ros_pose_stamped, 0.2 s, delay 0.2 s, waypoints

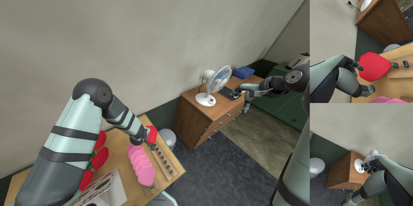R 454 -333 520, 0 0 -100, 100 0 0, 81, tips 13 -10 103, 18 89 104, 3 90 105, -11 90 102. L 453 71 188, 2 11 -99, -95 30 2, 29, tips 12 -11 104, 12 -68 106, 6 -37 62, -8 -34 55. Base. Camera 136 2 825, 71 2 -71, 3 -100 0
right_pose: {position: {x: 0.4540, y: -0.3327, z: 0.5205}, orientation: {x: -0.707, y: -0.707, z: 0.000, w: 0.001}}
right_gripper: {position: 0.0806}
right_thumb: {thumb_x: 0.0125, thumb_y: -0.0103, thumb_z: 0.1033}
right_index: {index_x: 0.0178, index_y: 0.0890, index_z: 0.1043}
right_middle: {middle_x: 0.0033, middle_y: 0.0896, middle_z: 0.1053}
right_ring: {ring_x: -0.0106, ring_y: 0.0899, ring_z: 0.1022}
left_pose: {position: {x: 0.4528, y: 0.0712, z: 0.1881}, orientation: {x: -0.588, y: 0.807, z: 0.040, w: 0.040}}
left_gripper: {position: 0.0288}
left_thumb: {thumb_x: 0.0123, thumb_y: -0.0110, thumb_z: 0.1045}
left_index: {index_x: 0.0125, index_y: -0.0680, index_z: 0.1056}
left_middle: {middle_x: 0.0056, middle_y: -0.0370, middle_z: 0.0619}
left_ring: {ring_x: -0.0081, ring_y: -0.0338, ring_z: 0.0554}
base: {forward: 0.0000, left: 0.0000, turn_left: 0.000}

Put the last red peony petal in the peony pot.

right_pose: {position: {x: 0.4539, y: -0.3327, z: 0.5204}, orientation: {x: -0.707, y: -0.707, z: 0.000, w: 0.000}}
left_pose: {position: {x: 0.4626, y: 0.0303, z: 0.1623}, orientation: {x: -0.364, y: 0.930, z: 0.023, w: 0.045}}
left_gripper: {position: 0.0291}
left_thumb: {thumb_x: 0.0124, thumb_y: -0.0110, thumb_z: 0.1045}
left_index: {index_x: 0.0125, index_y: -0.0678, index_z: 0.1056}
left_middle: {middle_x: 0.0057, middle_y: -0.0370, middle_z: 0.0620}
left_ring: {ring_x: -0.0081, ring_y: -0.0339, ring_z: 0.0547}
base: {forward: 0.0001, left: -0.0002, turn_left: 0.000}
